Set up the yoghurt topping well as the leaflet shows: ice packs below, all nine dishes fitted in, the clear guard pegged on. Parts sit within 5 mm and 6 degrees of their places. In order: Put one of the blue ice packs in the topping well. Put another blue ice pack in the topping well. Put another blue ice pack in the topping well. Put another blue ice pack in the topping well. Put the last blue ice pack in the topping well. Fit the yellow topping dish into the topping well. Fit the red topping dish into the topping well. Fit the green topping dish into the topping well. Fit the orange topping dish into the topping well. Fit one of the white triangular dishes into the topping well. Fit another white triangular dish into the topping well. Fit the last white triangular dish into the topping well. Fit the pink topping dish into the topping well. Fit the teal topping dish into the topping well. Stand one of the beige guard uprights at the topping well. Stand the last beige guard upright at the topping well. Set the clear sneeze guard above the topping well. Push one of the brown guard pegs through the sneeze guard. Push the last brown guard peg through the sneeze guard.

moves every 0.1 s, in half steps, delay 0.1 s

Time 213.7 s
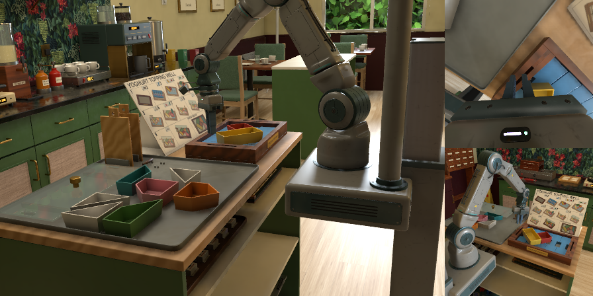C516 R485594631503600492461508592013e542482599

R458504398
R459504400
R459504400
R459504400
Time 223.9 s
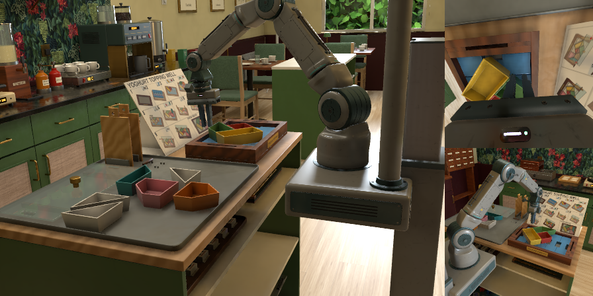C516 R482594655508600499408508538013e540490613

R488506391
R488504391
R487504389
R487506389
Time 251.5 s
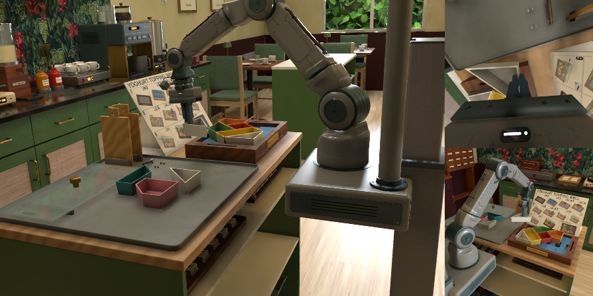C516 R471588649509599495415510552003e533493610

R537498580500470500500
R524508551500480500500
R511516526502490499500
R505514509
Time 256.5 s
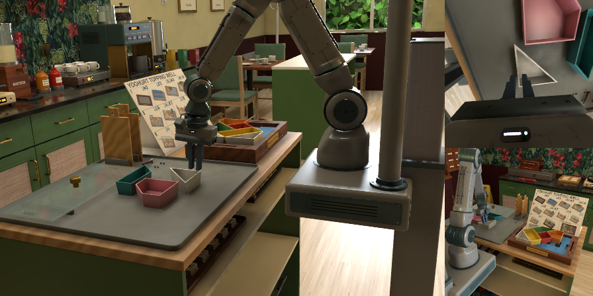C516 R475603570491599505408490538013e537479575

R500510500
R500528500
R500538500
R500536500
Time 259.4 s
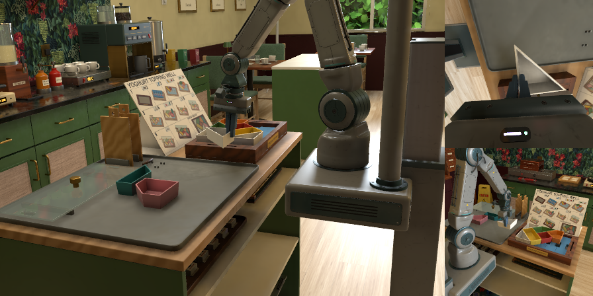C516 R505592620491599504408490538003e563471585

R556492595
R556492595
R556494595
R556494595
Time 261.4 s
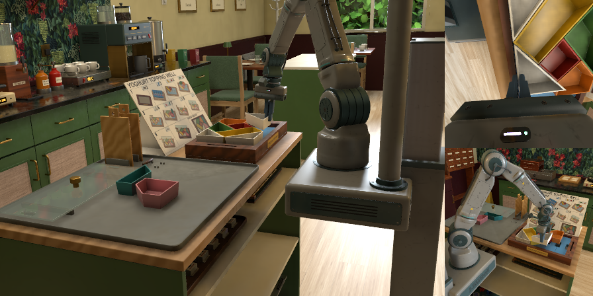C516 R539596675490599504408489538003e567480613

R500532500
R502524499
R500520500
R500512500
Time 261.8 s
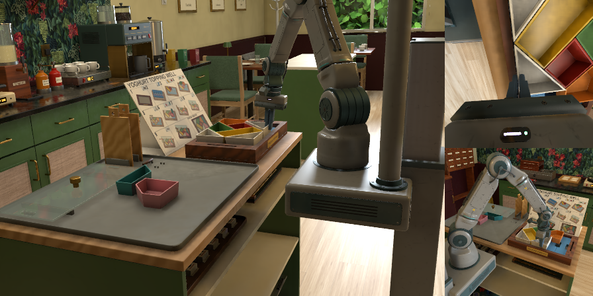C516 R539603675490599504408489538003e566482617

hold
hold
R500502500499500498510
hold
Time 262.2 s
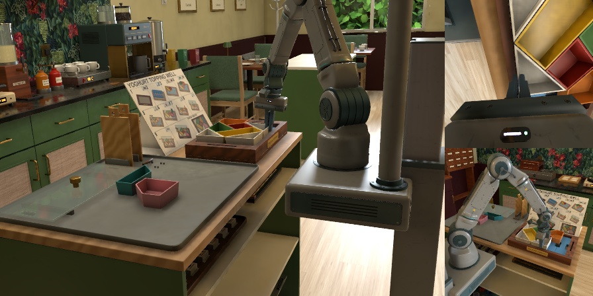C516 R539604675490599504408490538004e566482617

R500502500500500500500
hold
R502488499
R500466500
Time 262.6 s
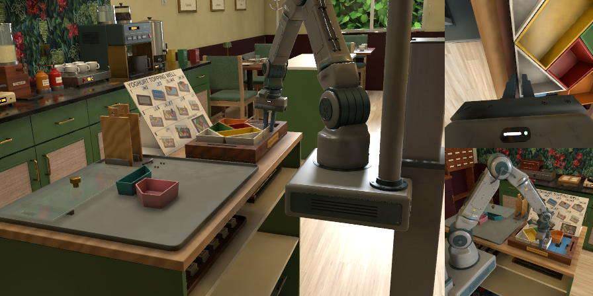C516 R539603675490599504408490538013e566482616

R488450486500498500500
R468448460499494498500
R450462436498488496500
R440484421498486496500
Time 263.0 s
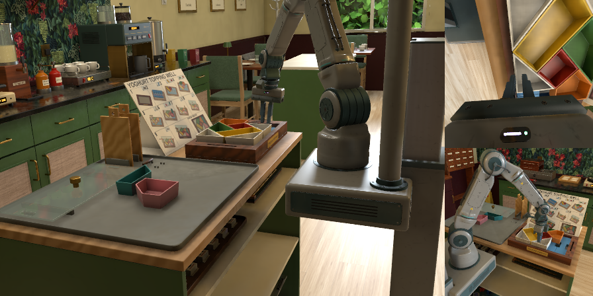C516 R533593667491600503406491534013e566477607

R435498414498486496500
R432504414500484496500
R431504412500484496500
R433504411498484496500
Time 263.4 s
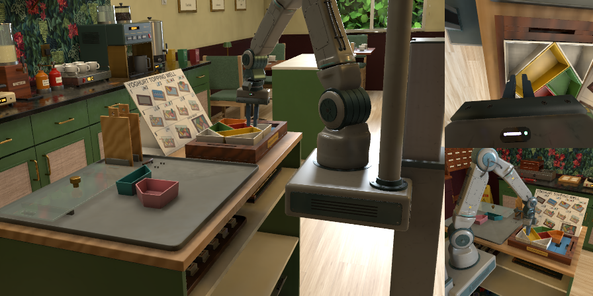C516 R519594649494600502403494523013e562475598

R434502413498484496500
R434504413498486496500
R432504414498486496500
R432506414498484496500
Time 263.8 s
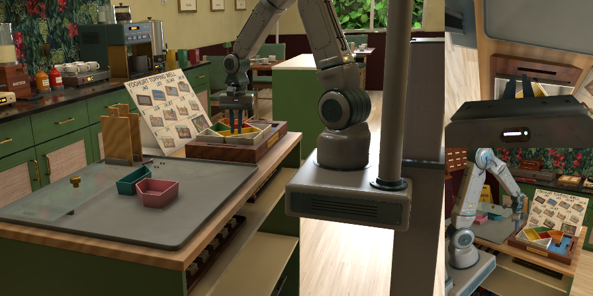C516 R504595630497600500401497512013e556475593

R432506414500484496500e463504477
R434506413501484497500e460506476
R433506411501486497500
R432506414498486496500
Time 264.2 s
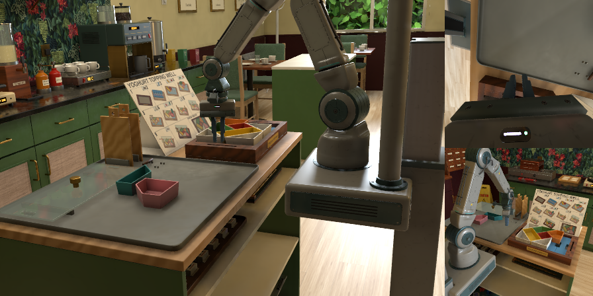C516 R489596611500600501400500500013e548476589

R432506414498484496500
R433506415500484496500
R434506413501484497500
R432506414501486497500
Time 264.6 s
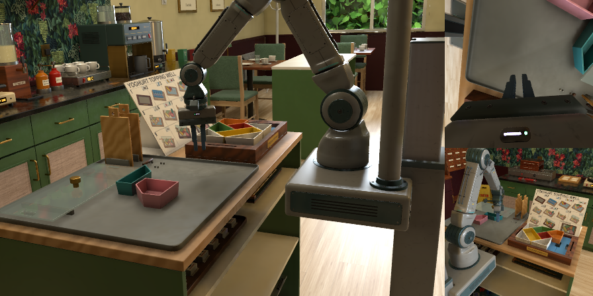C516 R474597592503600501401503488013e537480585

R432506414501486497500
R432506414501484497500
R432506414500484496503
R434506413500486496500
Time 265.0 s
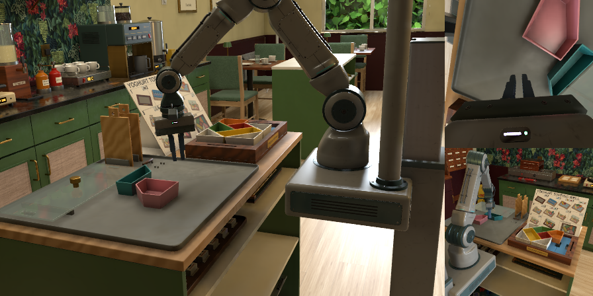C516 R460598573506600502403506477014e525487579

R433506415501484497500
R433506415501484497500
R437508418501486497500
R440508425501488497500
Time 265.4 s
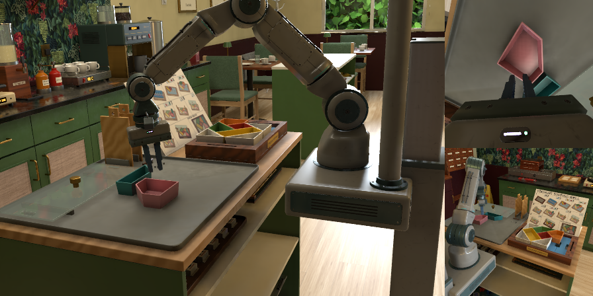C516 R445599554509600504406509467016e513497572

R456512442500490500500
R476520467500494500500
R490518489
R496508497
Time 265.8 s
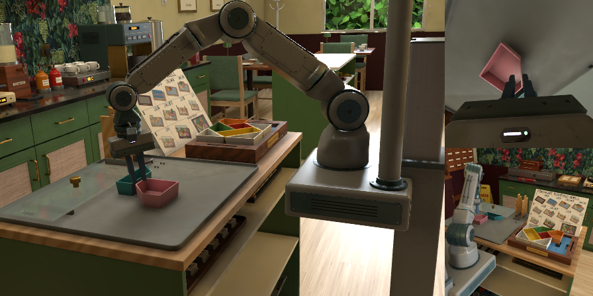C516 R439603546510599504408511462016e507504567

hold
hold
hold
R502518504
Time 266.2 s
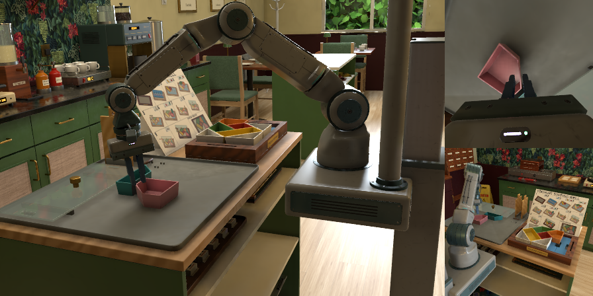C516 R439603546509599504408510462016e507504567

R503536505
R502540504
R501532502
R502518499
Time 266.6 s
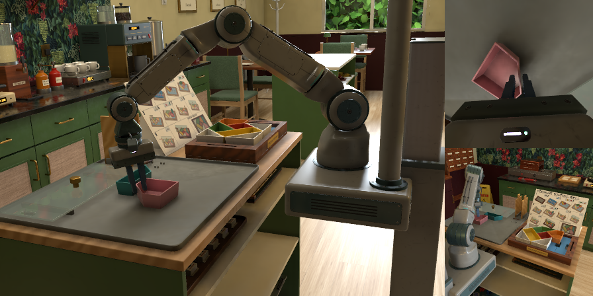C516 R439610546509599504408510462016e504507567

R500506500
R500502500
R500500500501500502484
Re503496492
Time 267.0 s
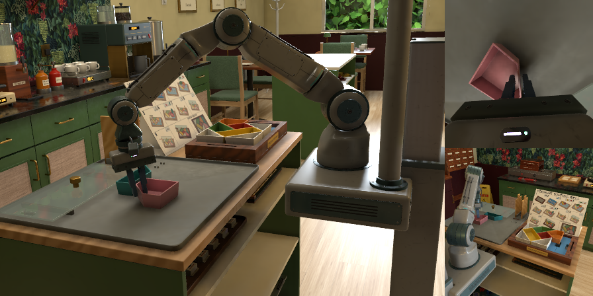C516 R439612546509600505408510462012e504507567

R500498500500500500500
hold
R500496500
R500478500
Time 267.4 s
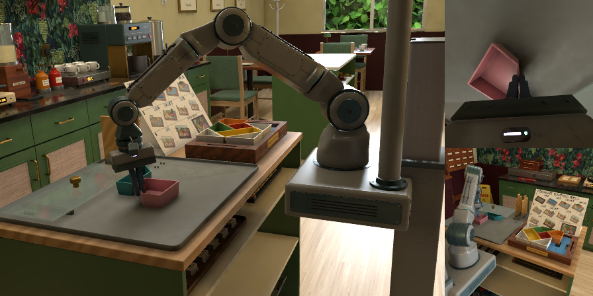C516 R439611546509600504408510462003e504507566

R501454502
R506428511500502500500
R515416524500506500500
R530438552500514500500
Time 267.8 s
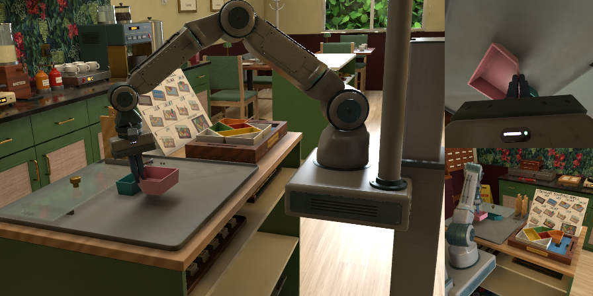C516 R440598549508600504407509464003e510500568

R545472578499522498500
R553492592499526498500
R554494594499526498500
R555492593502526499500
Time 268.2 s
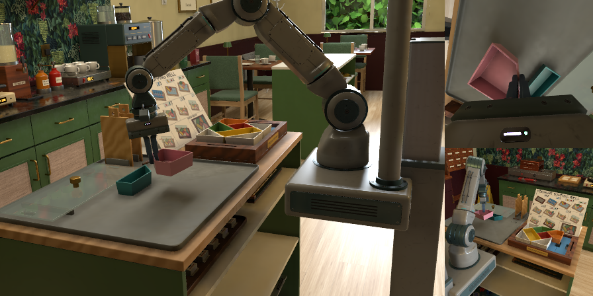C516 R451594567509600502402509481003e520491577

R554494594502526499500
R554494594500524500500
R554494594499524498500
R554494594501526497500
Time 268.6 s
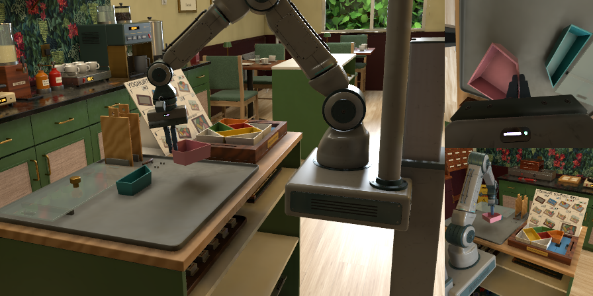C516 R463593587509600500400509500003e529485584

R553494592502526499500e534484518
R553494592500526500500
R554494591500526500500
R554494594500526500500
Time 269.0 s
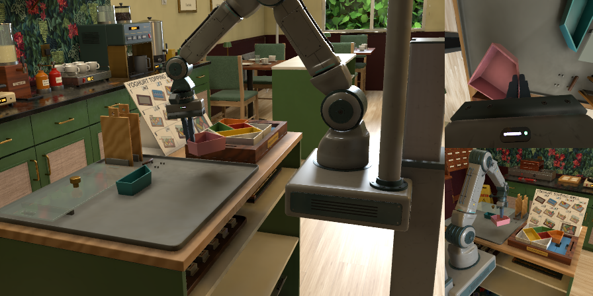C516 R474592608509600498402509520003e537482589

R553496592499524498500
R553496592501524497500
R553494592502526499500
R553494592500526500500
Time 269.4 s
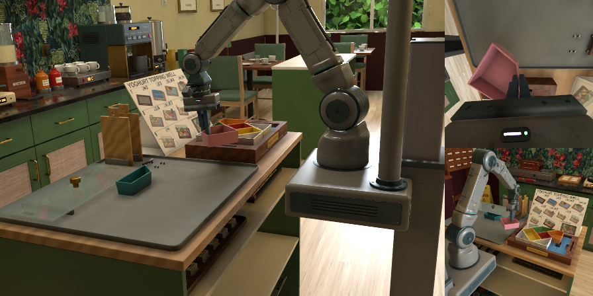C516 R486591628509600497408510538003e542481595

R553494592500526500500
R552496595502526499500
R553496592502524499500
R553496592500524500500
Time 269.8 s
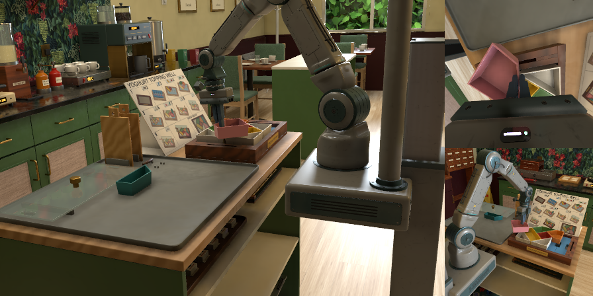C516 R498590648508600495417509555003e545482602

R554494594500526500500
R554496594499526498500
R553496592500526500500
R551496593500526500500
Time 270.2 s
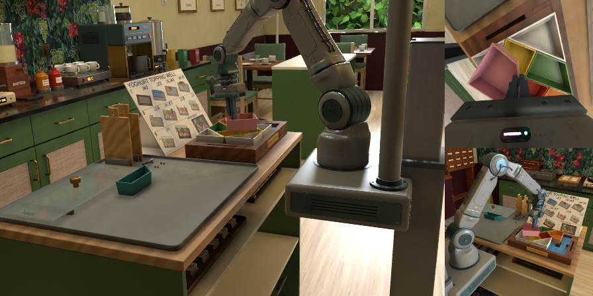C516 R509589668507600493429510570003e548485611

R554494594502526499500
R554496594502524499500e501526545
R553496592500524500500
R551496593500526500500
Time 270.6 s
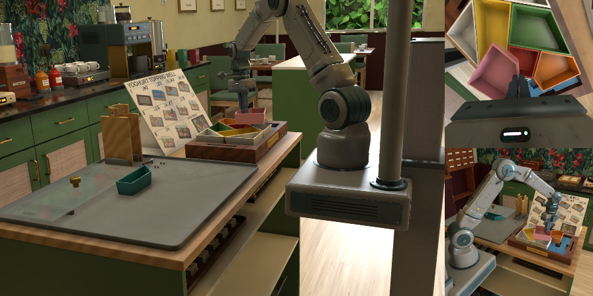C516 R521588688506600492444510582003e549491621

R550496591500526500500
R548496583500522500500
R542500571502520499500
R527510547502514499500
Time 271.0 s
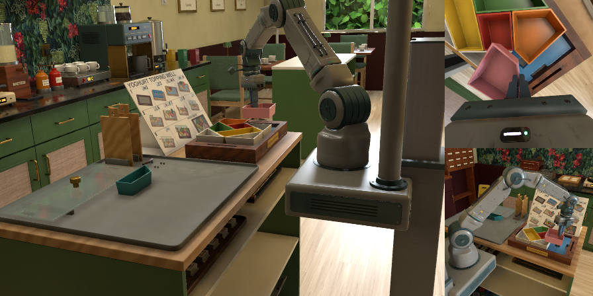C516 R531588706504600491459510591003e551499633

R512518523
R504512507
R500504500
hold
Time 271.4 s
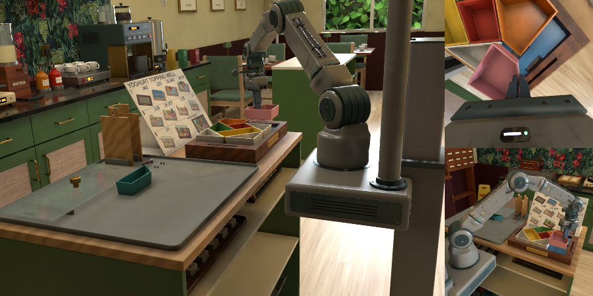C516 R533590710504600492461509592003e552502635

hold
R502510499501500502500
R503522496
R501534497
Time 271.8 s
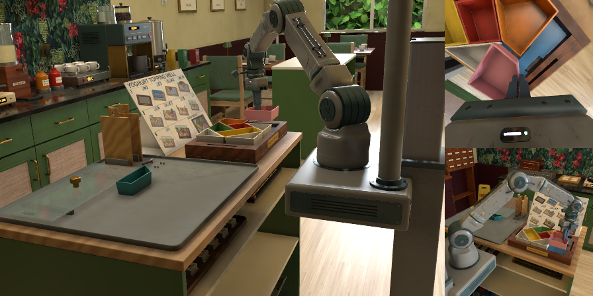C516 R533593709503600492461509592003e552502635

R499540498
R500538500
R502530499
R500524500
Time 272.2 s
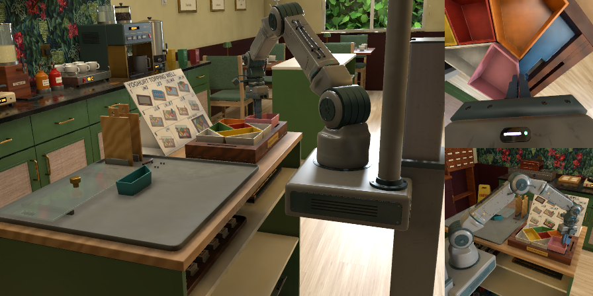C516 R533601709503600492461509592003e551504638

R500520500
R500512500
hold
hold
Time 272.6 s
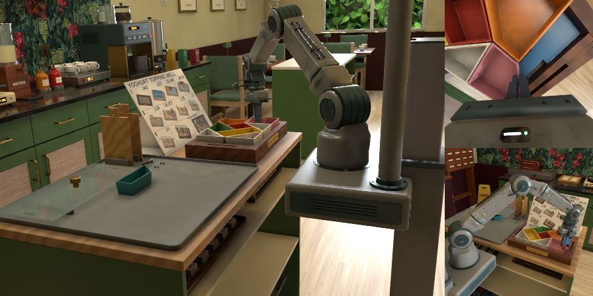C516 R533603709503600492461508592003e551506638

R500502500500502500510
hold
R500500500500500500500
hold
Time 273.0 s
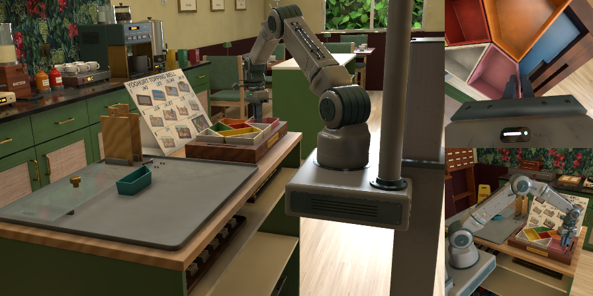C516 R533604709503600492462508592013e551506638

R500488500
R500468500
R489452488500498500500
R470446464500494500500
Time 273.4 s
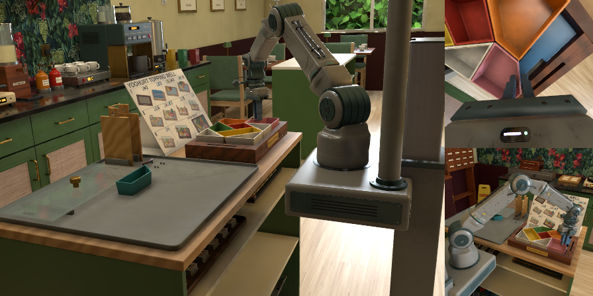C516 R532598708503600492461508592013e551503636

R452458439500490500500
R440480425500488500500
R435498419500486500500
R433502415499486498500
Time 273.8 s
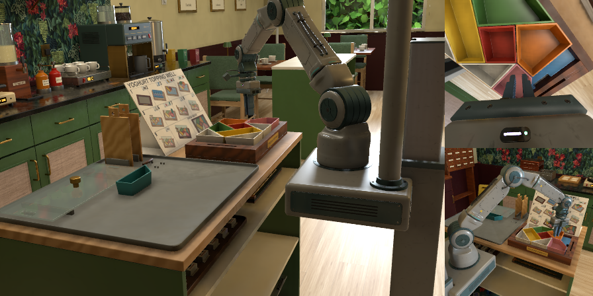C516 R520593693504600493453508588013e548494626

R433500415499486498500e472478451
R434500417500486500500e473480453
R434502417498486501500
R433500415498486501500
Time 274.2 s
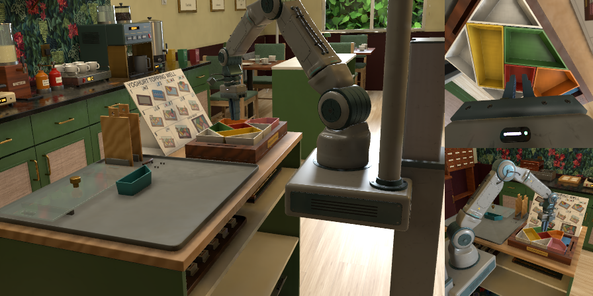C516 R505593675505600493444508583013e542490616

R433500415500486500500
R433500415500484500500
R434502417500484500500
R434502417500486500500
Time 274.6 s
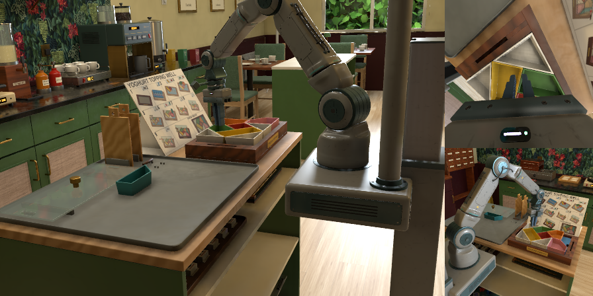C516 R491593657506600494435508576013e538487607

R433502415499486498500
R434504417499486498500
R434506417498486501500
R434506417498486501500
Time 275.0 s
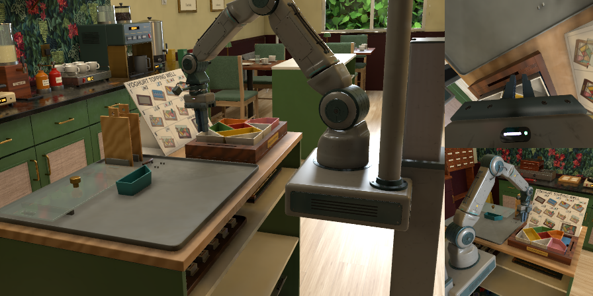C516 R476594639507600494428509568013e532488601

R434506417500486500500
R434508417500486500500
R434508417500486500500
R434508417500486500500
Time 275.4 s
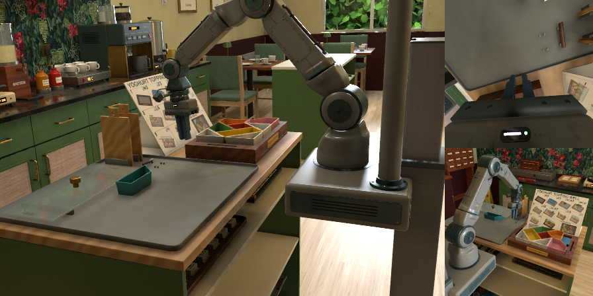C516 R462596621508600495421509560013e525491595

R431508416498486501500e459524465
R431508416498486501500
R434510417500486500500
R434508417500486500500
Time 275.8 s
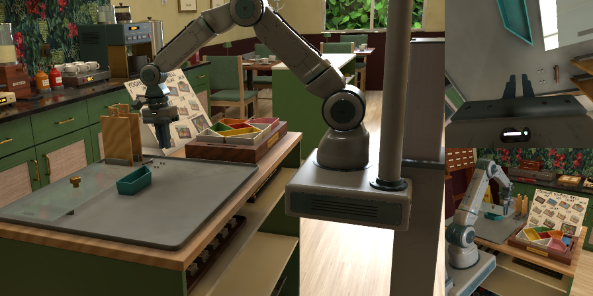C516 R447597602508600496415510551013e516496587

R434508417500486500500
R432510418500486500500
R437510422500486500500
R444510428498488501500
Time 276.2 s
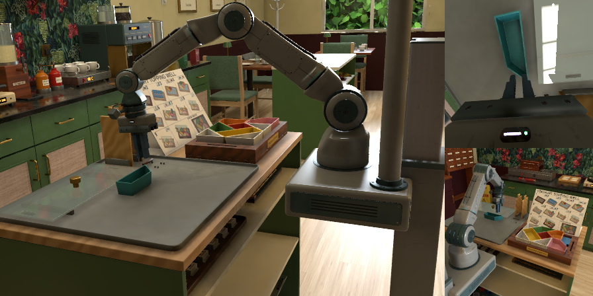C516 R432599585510599497410510542013e507506580

R459512447499492503500
R476518472501494502500
R490518489
R498510496
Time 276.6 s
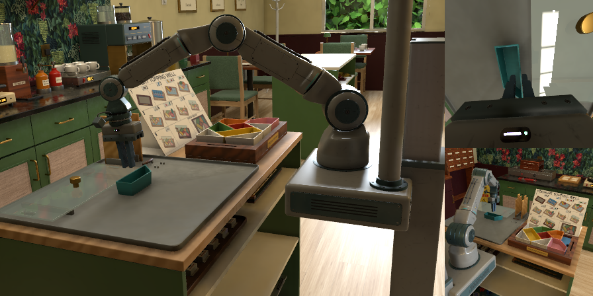C516 R426603577509600497408510538013e502511577

R500502500
hold
hold
hold
R503518501
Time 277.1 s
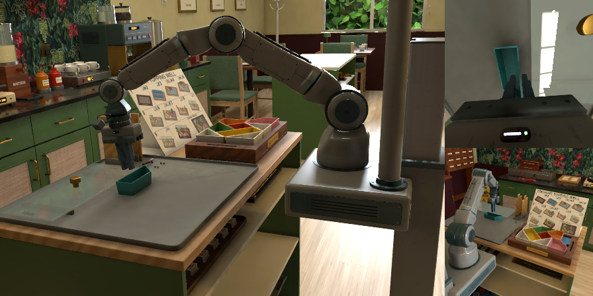C516 R426603577509600497408509538013e502511577

R504536503
R503540501
R500532500
R500518500
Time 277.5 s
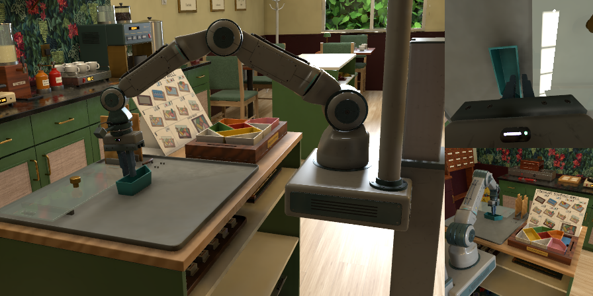C516 R427610577509600497408509538013e500514577

R500508500
hold
hold
R500498500500500500487
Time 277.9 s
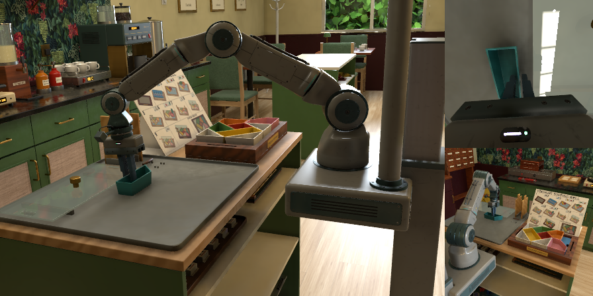C516 R427611577509600497408509538013e500515577

hold
hold
hold
R501496502
R501478502
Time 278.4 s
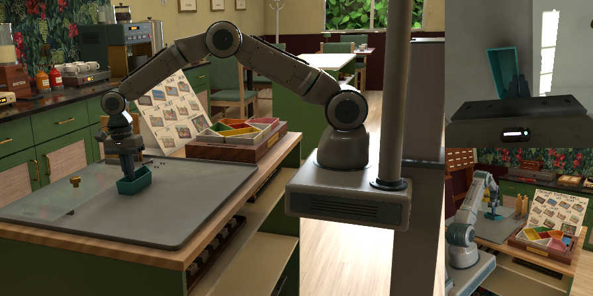C516 R427611577509600497408509538003e500515577

R503456505500502500500
R518444529500510500500
R536444556500518500500
R550456578499524498500
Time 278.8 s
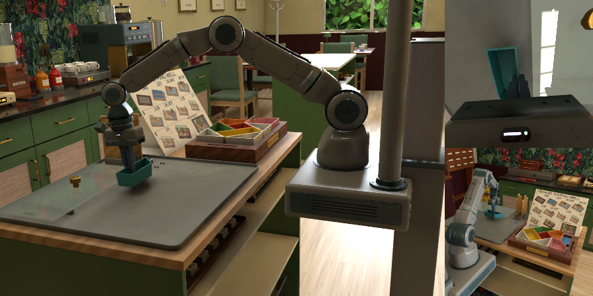C516 R429602581508600497410509542003e505507580

R554468587499526498500
R555476588500528500500
R558476589500528500500
R558476589499526498500e536468526
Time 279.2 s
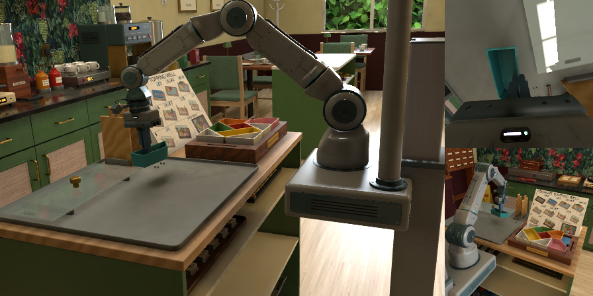C516 R441596600507600495420509560003e515498588

R556476590499528498500
R555478588500528500500
R556478590500528500500
R557480592502528499500
